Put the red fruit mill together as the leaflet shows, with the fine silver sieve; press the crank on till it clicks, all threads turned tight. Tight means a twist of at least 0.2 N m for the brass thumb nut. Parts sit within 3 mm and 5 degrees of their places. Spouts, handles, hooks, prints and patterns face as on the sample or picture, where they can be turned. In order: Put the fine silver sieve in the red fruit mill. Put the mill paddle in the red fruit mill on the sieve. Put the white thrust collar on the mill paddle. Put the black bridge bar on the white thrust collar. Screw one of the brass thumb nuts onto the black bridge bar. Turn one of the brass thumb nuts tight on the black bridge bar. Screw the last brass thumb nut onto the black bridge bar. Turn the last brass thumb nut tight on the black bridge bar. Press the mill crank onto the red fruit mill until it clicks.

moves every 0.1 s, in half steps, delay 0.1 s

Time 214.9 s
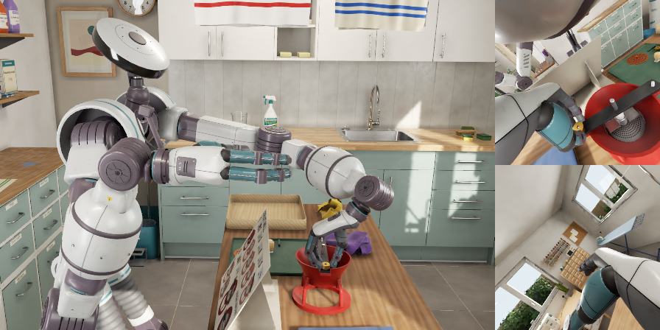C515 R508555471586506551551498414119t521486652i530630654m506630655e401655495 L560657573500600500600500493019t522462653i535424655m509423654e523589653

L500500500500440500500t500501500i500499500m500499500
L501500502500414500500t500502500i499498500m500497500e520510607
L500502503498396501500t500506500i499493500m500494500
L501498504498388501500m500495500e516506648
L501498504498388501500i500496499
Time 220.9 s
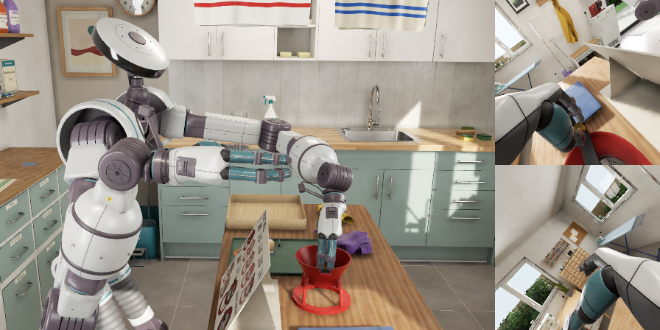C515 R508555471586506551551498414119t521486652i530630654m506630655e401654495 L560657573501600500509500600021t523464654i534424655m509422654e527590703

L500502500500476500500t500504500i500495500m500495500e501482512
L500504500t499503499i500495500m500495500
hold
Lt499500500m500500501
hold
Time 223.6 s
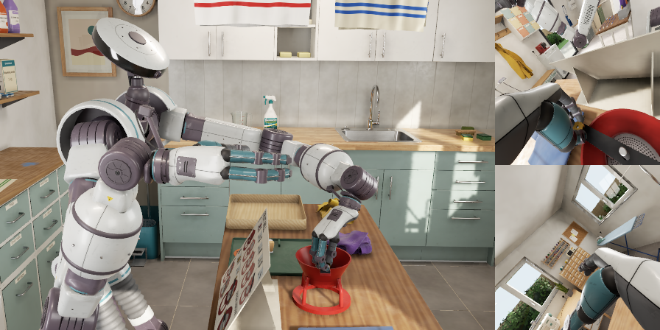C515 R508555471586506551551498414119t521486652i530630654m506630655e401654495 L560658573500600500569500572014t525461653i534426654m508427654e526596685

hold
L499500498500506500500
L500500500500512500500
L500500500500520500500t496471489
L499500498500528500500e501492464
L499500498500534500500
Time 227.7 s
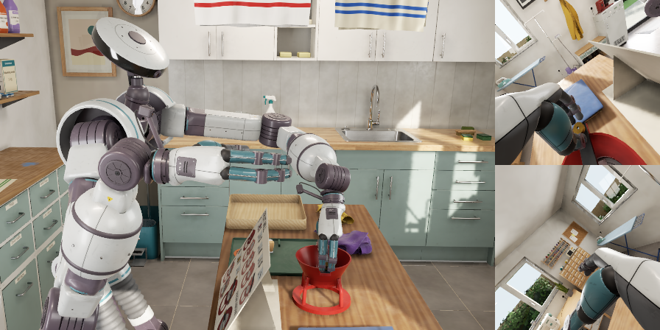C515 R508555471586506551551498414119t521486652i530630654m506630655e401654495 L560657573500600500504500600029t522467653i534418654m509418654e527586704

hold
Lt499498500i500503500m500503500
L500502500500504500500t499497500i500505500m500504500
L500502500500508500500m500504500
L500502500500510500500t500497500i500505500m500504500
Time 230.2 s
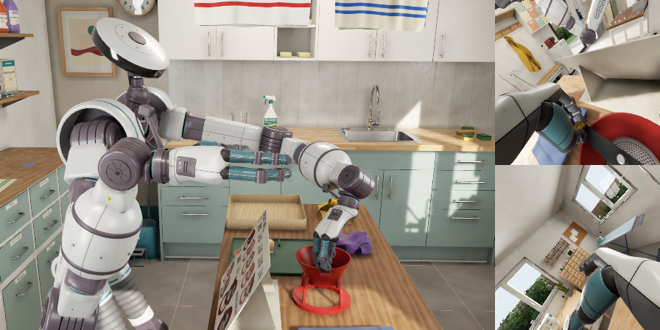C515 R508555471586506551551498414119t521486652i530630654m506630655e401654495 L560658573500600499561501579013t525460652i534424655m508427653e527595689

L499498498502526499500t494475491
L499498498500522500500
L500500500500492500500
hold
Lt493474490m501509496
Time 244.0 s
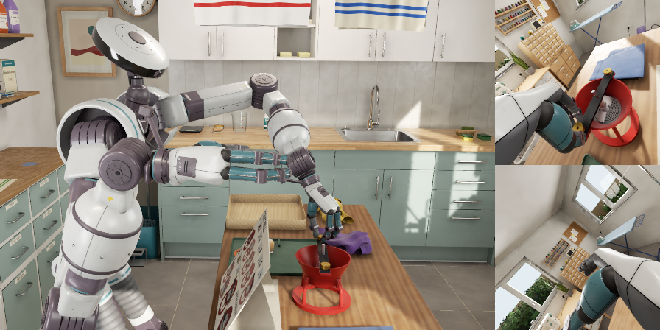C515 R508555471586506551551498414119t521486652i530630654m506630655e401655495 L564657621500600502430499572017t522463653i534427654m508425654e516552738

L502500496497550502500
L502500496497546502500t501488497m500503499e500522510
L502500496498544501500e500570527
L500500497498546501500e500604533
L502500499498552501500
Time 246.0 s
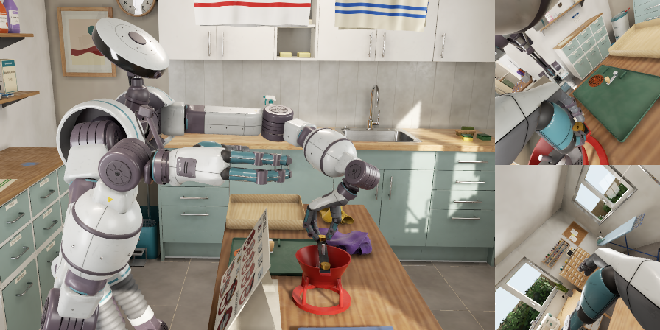C515 R508555471586506551551498414119t521486652i530630654m506630655e401655495 L564657622500600499594500467017t522462653i534426654m509424655e528578697

hold
hold
L499500498500498500500t499491498i499504499m500504499
L500500497500494500500t500497500i500502500m500501500
L502498499500488500500t500501500i500499500m500499500
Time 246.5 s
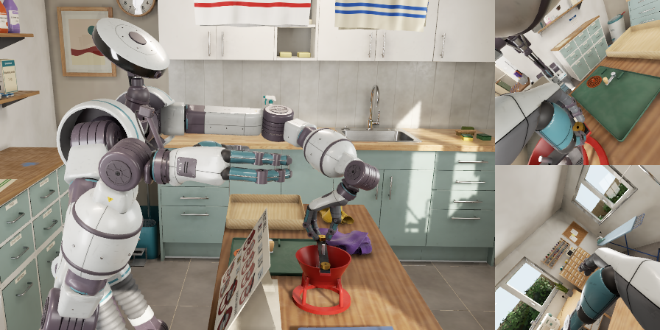C515 R508555471586506551551498414119t521486652i530630654m506630655e401655495 L564657622500600500594500466017t522463653i534426655m509424655e529578696

L502498499500480500500
L502500499500460500500t500501499m500500499e498504524
L502500499500440500500t500501500i500499500m500500499
L501500502500416500500t500503500i500498500m500497500e490508567
L498500501498396501500t500505500i499494499m500494500
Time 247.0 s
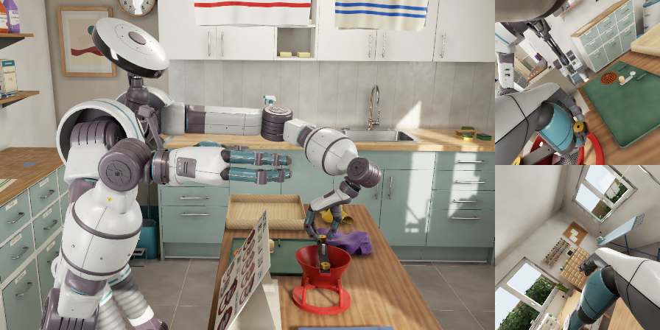C515 R508555471586506551551498414119t521486652i530630654m506630655e401655495 L565656621501600501600499500021t522464653i535423655m509422654e528579701

L500498503498386501500t500503500i499492499e478504614
L500500503498384501500
L501498502499386498500t499500501i500498500e464484619
L500496500497390500500e461470609
L497496500496400498500i500502500
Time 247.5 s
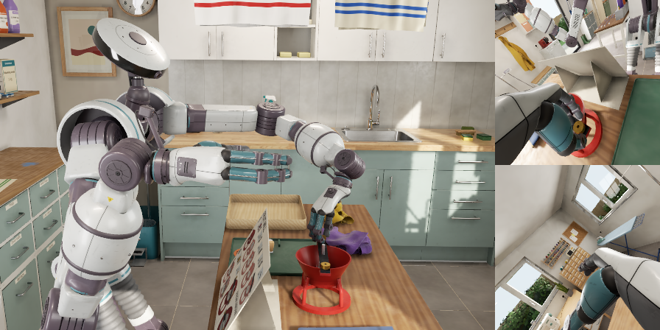C515 R508555471586506551551498414119t521486652i530630654m506630655e401655495 L565657621500600502562498578032t522468653i534415654m509417654e522579727

L496502501497410500500e470454570
L497500500497420500500
L502498499499430498500e484428525
L499500498499440498500
L499500498499448498500
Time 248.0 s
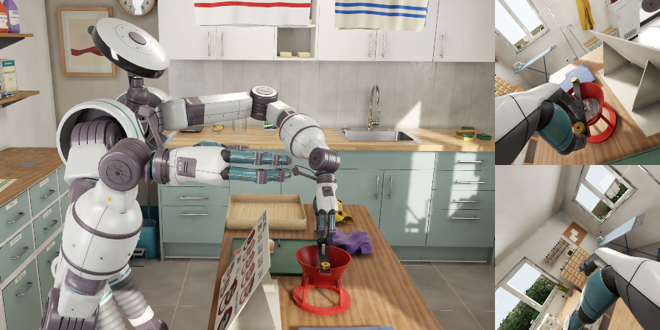C515 R508555471586506551551498414119t521486652i530630654m506630655e401655495 L565656621499600501484499599031t521468654i534417654m509417654e516565742

L497504500499454498500e497442490
L498500501500456497500e495476504
L498500501502454499500e495522516
L502500503502446499500e496546521
L504498502502436499500
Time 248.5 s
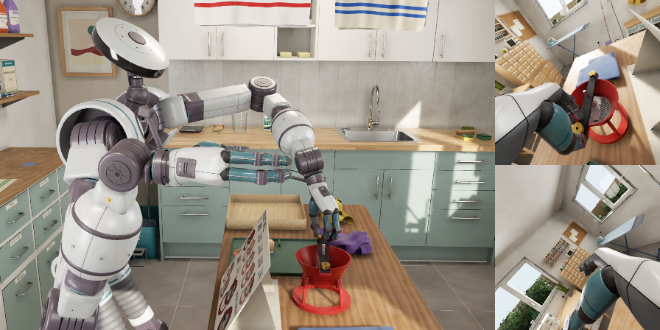C515 R508555471586506551551498414119t521486652i530630654m506630655e401655495 L564657621499600501445499583031t521468654i534417654m509417654e515556742

L503500500500428497500
L500500497500422497500
L499500498502412499500e523526460
L499500498502398499500e534518432
L499500498502388499500e539516408
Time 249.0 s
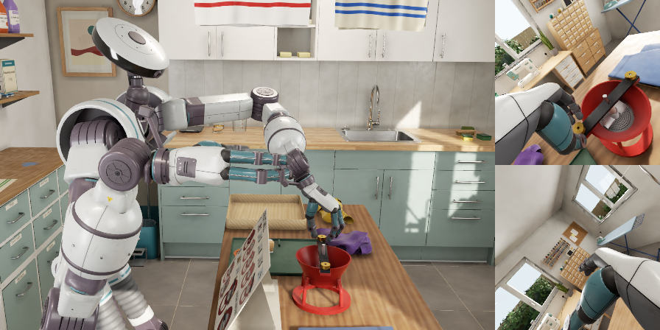C515 R508555471586506551551498414119t521486652i530630654m506630655e401655495 L564656622499600499404499529031t521468654i534417654m509417654e517566740

L500500497503384500500
L499500498506384501500e538526387
L497506500506384501500e532534386
L497504500506384501500e527512385
L496502498505384504500e520466383
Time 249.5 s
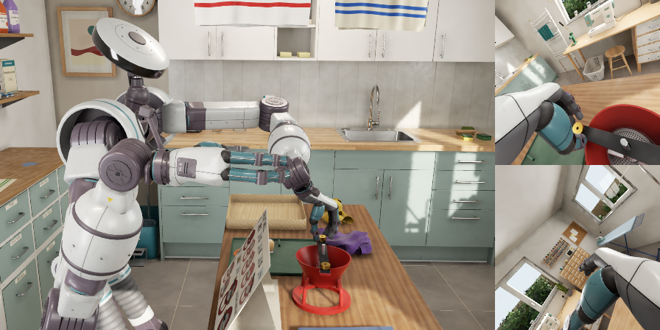C515 R508555471586506551551498414119t521486652i530630654m506630655e401655495 L564657621500600498425499434031t521468654i534417654m509417654e525573716

L496502498505398504500e515434389
L498498497504422502500e505432414
L497498500504452502500e501456444
L498496501502478503500
hold
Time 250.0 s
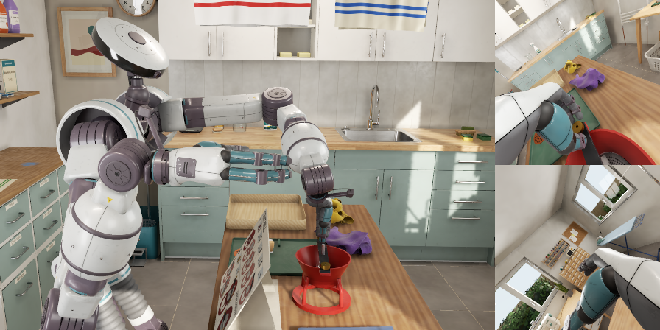C515 R508555471586506551551498414119t521486652i530630654m506630655e401655495 L564656621501600499485500401031t521468654i534417654m509417654e528562694

L498502501
hold
Lt500496500i500502501m500503500
L500500500500504500500t500494500i500503501m500505500
L501500502500506500500t500494500i500504500
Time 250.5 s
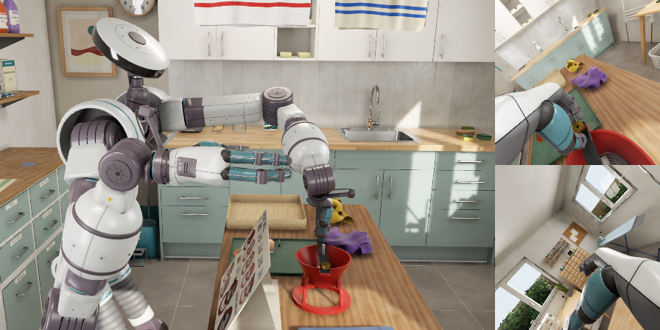C515 R508555471586506551551498414119t521486652i530630654m506630655e401655495 L564657621500600500486500401027t521466654i534418655m509418654e528561693

L501500502500508500500t500494500i500507500m500505500
L500500500500508500500t500499500i500506500m500505500
L500500500500512500500i500506500m501500500e498488501
L500500500500522500500t500497499i499502499m500501499
L499500498500538500500t500492498i499503499m500503499
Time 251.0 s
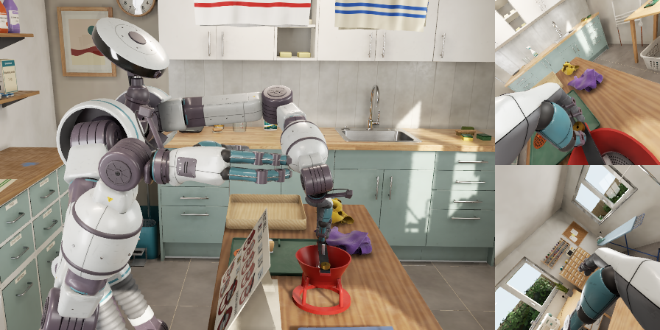C515 R508555471586506551551498414119t521486652i530630654m506630655e401655495 L564657622500600500477500403019t522463654i534425655m509422655e528560694

L500500500500562500500t501488497i499504498m500506498e495476534
L500500500499590498500e490460553
L501500502497608500500
L501498502497614500500t501488497i499505499e480464590
L503500500497614500500t501487497m499506498e476470598
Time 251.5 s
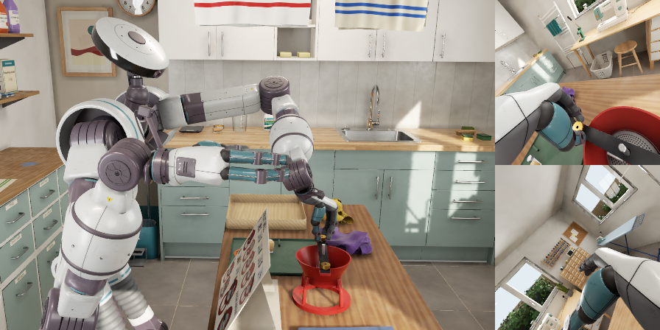C515 R508555471586506551551498414119t521486652i530630654m506630655e401655495 L564657621499600501419500442017t522461654i534425654m509423655e526553704

L503500500497614500500e471476604
L503500500497614500500t501486496e466482605
L503500500496612501500e465484594
L503500500496606501500
L503500500496592501500e477472540
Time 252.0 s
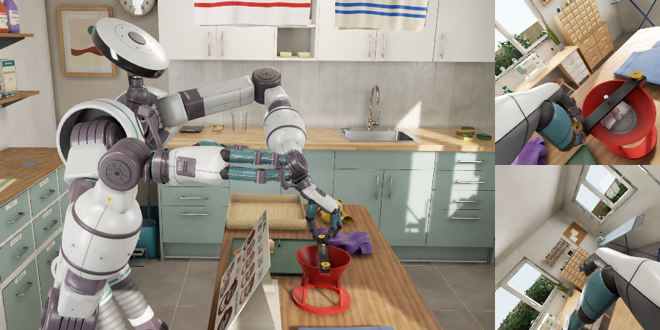C515 R508555471586506551551498414119t521486652i530630654m506630655e401655495 L564657622500600502407499538016t522462654i534426655m508424655e519546728

L503502498497580502500
L503500498497566502500e492456489
L503500498497552502500e496464481
L504500499497540502500e499482488
L505500496498532501500e503520508
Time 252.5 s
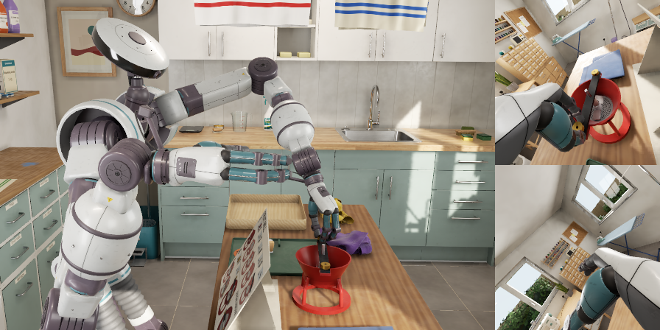C515 R508555471586506551551498414119t521486652i530630654m506630655e401655495 L564657622501600501447500585016t522462653i534426655m508424655e515537730

L505502496500532503500e504566539
L503500498500536503500e502598556
L504500499500540503500t499486496
L504498499498548501500
L503498498497554502500
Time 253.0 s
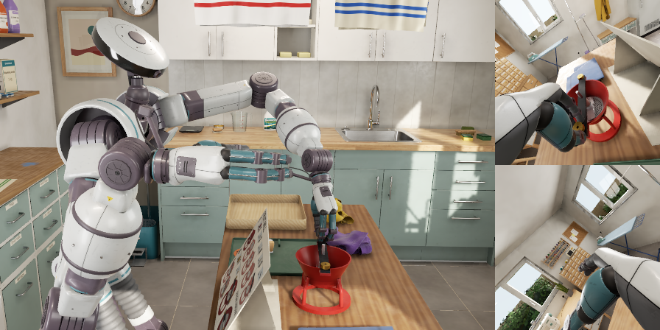C515 R508555471586506551551498414119t521486652i530630654m506630655e401655495 L564657622501600501477499597017t522462654i534425655m508424654e516551738

L503498498498566504500e510592497
L504498499500576503500
L503498498500586503500e526564448
L503498498500598503500e533550420
L502500496500610503500e538536397
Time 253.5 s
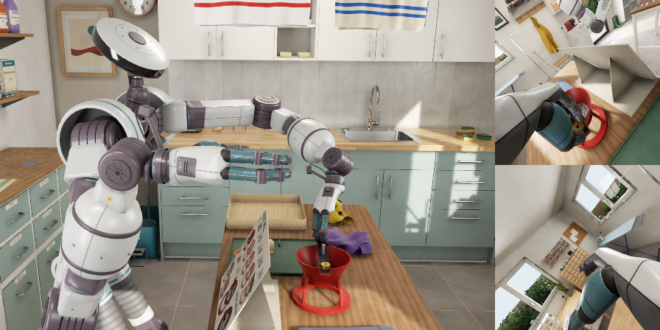C515 R508555471586506551551498414119t521486652i530630654m506630655e401655495 L564657622501600500541499591016t522461653i534425655m508423655e519573736

L502500496500616503500e537522380
L502500496501616502500
L502498496503616500500e528492374
L500500497504612502500e523478380
L499498496504602502500
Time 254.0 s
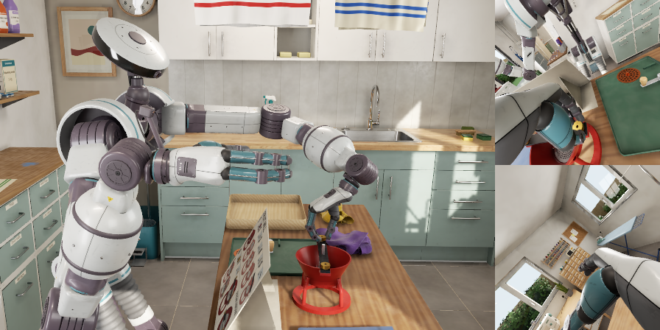C515 R508555471586506551551498414119t521486652i530630654m506630655e401655495 L565657622501600498599499513016t522460653i534424655m508423655e527578710

L499498496503582500500e508484427
L500498497504548499500
L499498498t499488497i499507498m500507497
L499500498503502500500
Lt498491498i499505498m501506498
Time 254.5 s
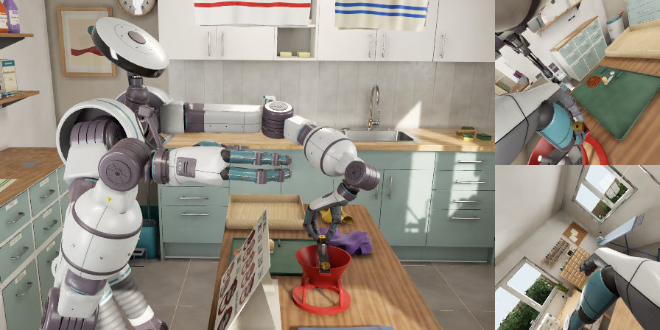C515 R508555471586506551551498414119t521486652i530630654m506630655e401655496 L565657622500600500594500465016t521460653i534425655m508423655e529574695

Lt499491498
L499498498500498500500t499494499i499503499m500504499
L499498498500496500500t500498499i500501500m499501499
L499498498500492500500t501500500i500500501m499500500
L499498498500486500500t501500500i500499500
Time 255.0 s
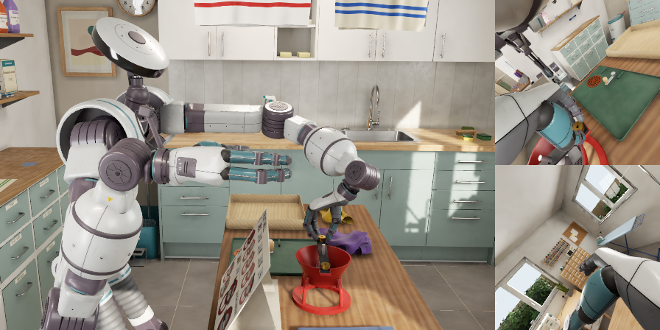C515 R508555471586506551551498414119t521486652i530630654m506630655e401655495 L565657622500600500594500467018t521461654i534424655m508422655e529574695

L499498498500476500500t500501500m500499500
L499500498500458500500i500499499e499506528
L500500500500436500500t500504499i500496499m500496499
L500500500500410500500t500506499i499492499m500494499e491506574
L500498503498394501500t500505500i499493500m500496500
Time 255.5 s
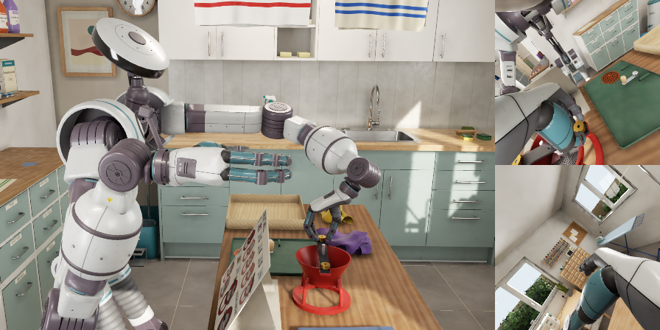C515 R508556471586506551551498414119t521486652i530630654m506630655e401655495 L564657621501600501600499504024t521464653i535420654m508419655e528576701

L501498504498386501500t500502500i499497500e476496615
L498500504498384501500i500501500m501500500
L500496500497384500500e464474619
L498498501497388500500
L498498501497398500500e465450584
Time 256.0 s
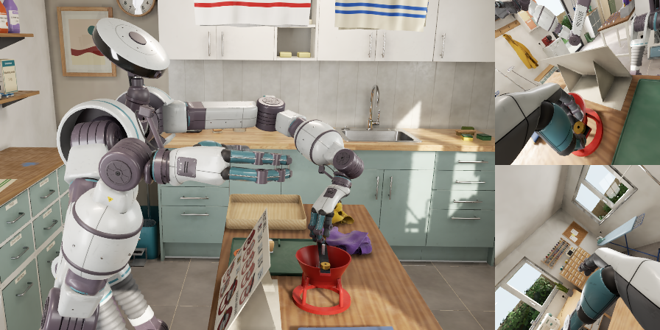C515 R508555471586506551551498414119t521486652i530630654m506630655e401655495 L565657621500600502550498586031t521467653i534416654m509416654e522574727

L497500500497410500500
L499498498498422497500e478416531
L499502498499430498500
L499498498499442498500e491416492
L499500498499454498500e493438490
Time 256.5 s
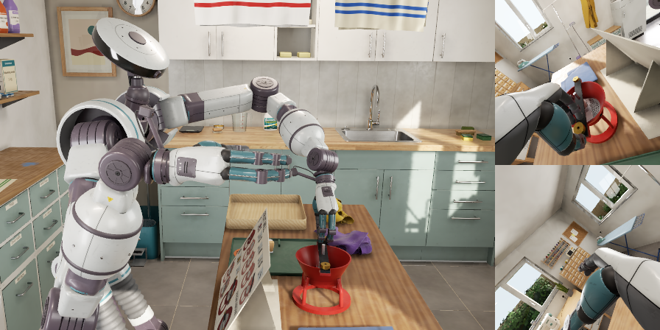C515 R508555471586506551551498414119t521486652i530630654m506630655e401655495 L565657621499600501479499598031t521467653i534417654m509416654e516556738

L498502501499462498500t501500500e496458491
L501498502499466498500e496474495
L500500500502464499500e498496501
L500500500502462499500e498522514
L500500500500452500500e499564528
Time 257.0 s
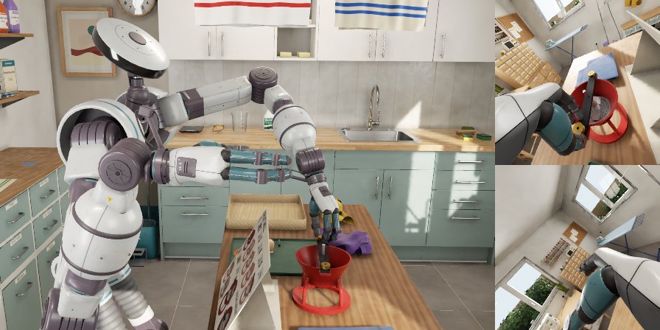C515 R508555471586506551551498414119t521486652i530630654m506630655e401655495 L564657621500600500448499585031t521468653i534417654m509416654e515547737

L501500502500440500500
L502500503502430499500
L503496500500418497500
L500500497502408499500
L500502497502398499500e533524430
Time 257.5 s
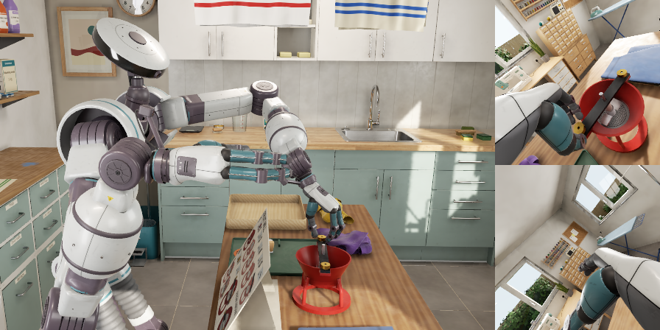C515 R508555471586506551551498414119t521486652i530630654m506630655e401655495 L564657622499600500409499541031t522468653i534417654m509416654e516560740

L499500498502390499500
L499500498504384499500e539518391
L497504500506384501500e537524385
L498502497506384501500
L496506498504384502500e524536395
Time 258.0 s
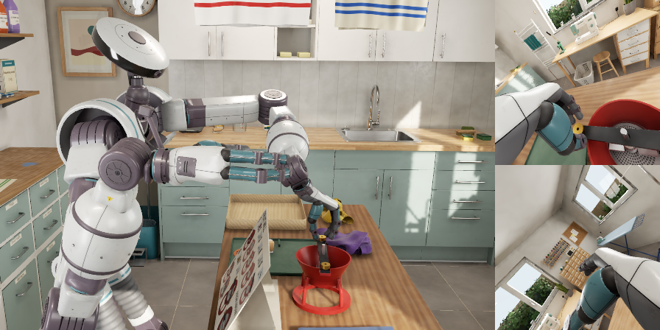C515 R508555471586506551551498414119t521486652i530630654m506630655e401654495 L565656621500600498415499447031t522468653i534417654m509416654e525566719

L498502497504388502500e517490392
L497500500505392504500e511440387
L496498498505420504500e504436412
L498496497504460502500
hold
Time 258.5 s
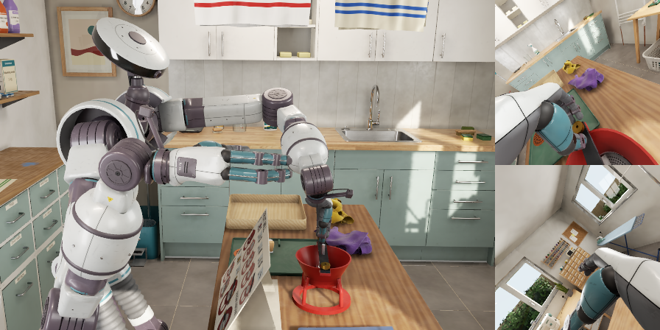C515 R508556471586506551551498414119t521486652i530630654m506630655e401655495 L564657621501600499484499401031t522468653i534417654m509416654e528562695

L500502503
hold
hold
L500500500t500499500i500501500m500502500
L500498500500504500500t500496500i500504500m500505500
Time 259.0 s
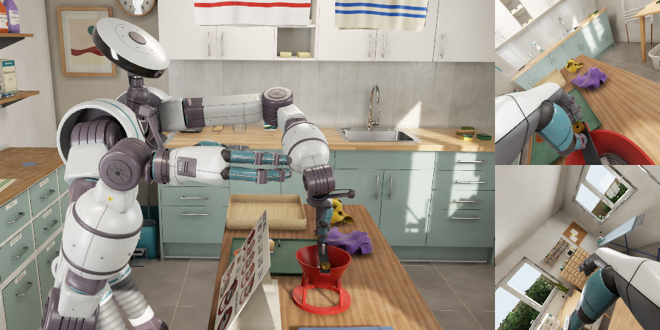C515 R508555471586506551551498414119t521486652i530630654m506630655e401655495 L564657621500600500486500401031t522468653i534417654m509416654e528562693

L501498502500508500500
L500500503500508500500t500496500i500504500m500505500
L498502501500510500500t500497500i500504500m500505500
L499500498500516500500t500497500i500504500m500505500
L502500499500532500500t500502500i500504500m500502500e497480512
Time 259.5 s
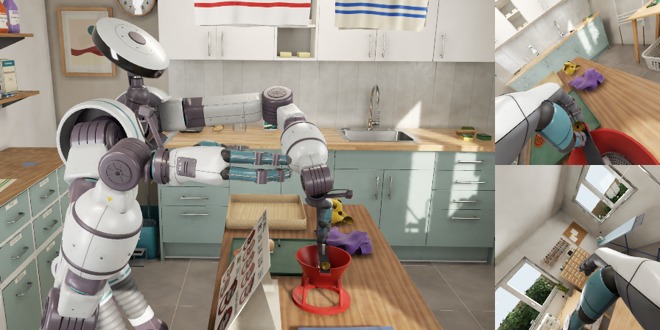C515 R508555471586506551551498414119t521486652i530630654m506630655e401655495 L564657622500600500480500402021t522463653i534422654m509423655e528561694

L502500499498552501500i500505500m500500499
L500498500497580500500t500496499i499500500m500503499e491460544
L500500500497602500500t500490498i499502499m500505498
L500498500499612498500t501487497i499503498m499507498e482460583
L500500500497614500500i499504498e478468594
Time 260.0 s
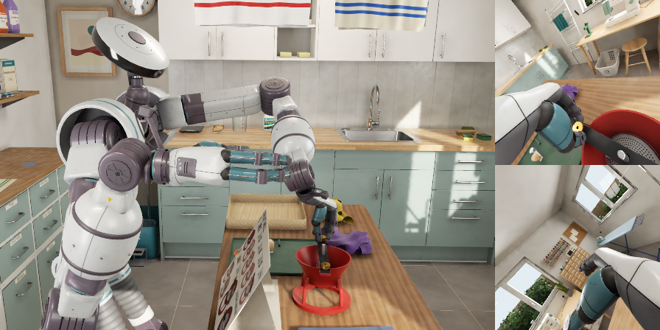C515 R508555471586506551551498414119t521486652i530630654m506630655e401655495 L564657622499600500424500435017t522462653i533425654m509424655e526554703

L502498499497614500500
L503498500497614500500e467482607
L503498500497612500500t500490497e466484598
L503498500496610501500e466476581
L503500500496598501500
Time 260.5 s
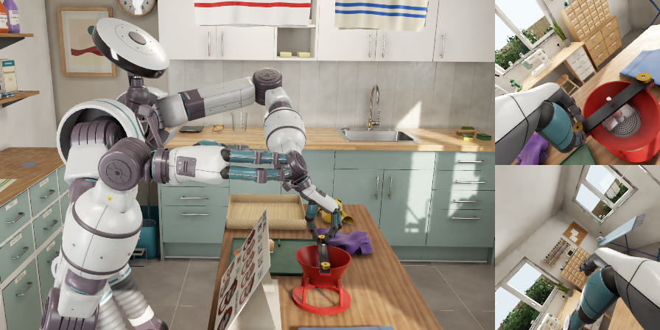C515 R508555471586506551551498414119t521486652i530630654m506630655e401655495 L564657622500600502402500520016t523462653i533425654m508425654e520547726

L502498499497586502500e480454517
L502500499497572502500e490454493
L503498498497558502500e495464484
L502500499497544502500e499480486
L502498499498534501500t498489498e500498497
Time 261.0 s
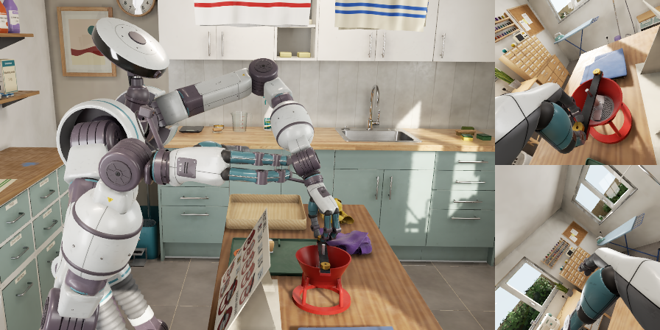C515 R508555471586506551551498414119t521486652i530630654m506630655e401655495 L564657622501600501444499583016t523462653i533425654m508426654e515538731

L503500498498532501500e502542529
L503498498500534503500e502588553
L503500500500538503500
L503500500500546503500i500502500
L503498500498554501500
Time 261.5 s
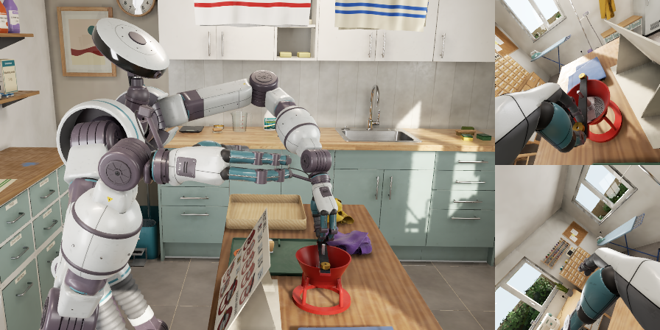C515 R508555471586506551551498414119t521486652i530630654m506630655e401655495 L564657622501600501473499596016t522462653i533426654m508426654e516550737

L503498500498562501500
L503498500498572501500e514582482
L503498498500580503500
L503498498500594503500e528554434
L503500498500606503500e537542405
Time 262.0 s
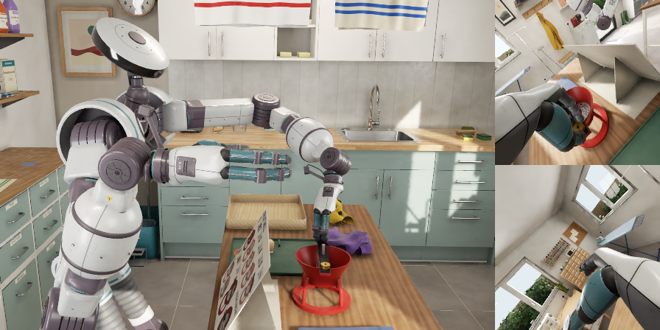C515 R508555471586506551551498414119t521486652i530630654m506630655e401654495 L564657622501600500526499596016t522461653i534425654m508425655e518572737

L503500498501614502500
L503498498501616502500e535514376
L500500497503616500500e531498374
L500500497503616500500t497491497i499505499m500507497e525480376
L500500497504608502500
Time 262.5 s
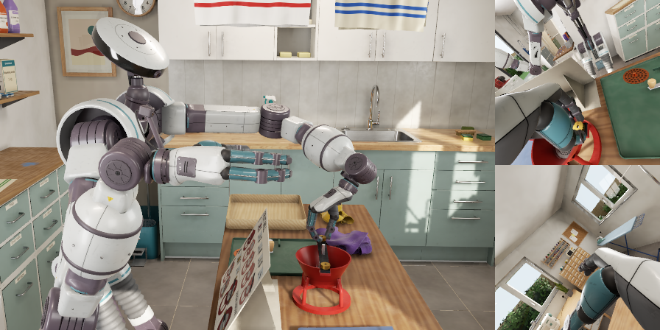C515 R508555471586506551551498414119t521486652i530630654m506630655e401654495 L565657622501600498595499532016t522460653i534424655m508424655e526578712

L500498497506596501500e510480413
L502500499504562499500
L502498499504528499500
hold
hold
